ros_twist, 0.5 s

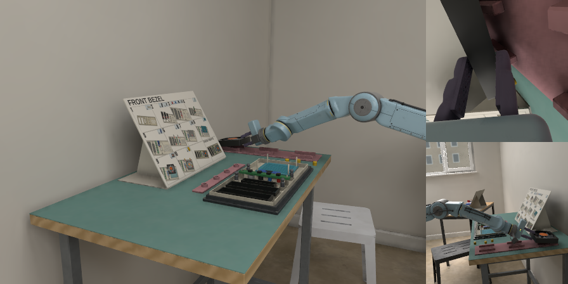R 910 -202 38, 88 -19 -43, -42 9 -90, 27. Base. Camera 363 1166 352, 45 -87 -21, -89 -46 0

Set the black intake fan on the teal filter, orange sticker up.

twist: {linear: {x: -0.005, y: 0.002, z: 0.078}, angular: {x: -0.05, y: -0.31, z: 0.00}}
gripper: {position: 0.000}
cmd_vel: {linear: {x: 0.000, y: 0.000}, angular: {z: 0.000}}
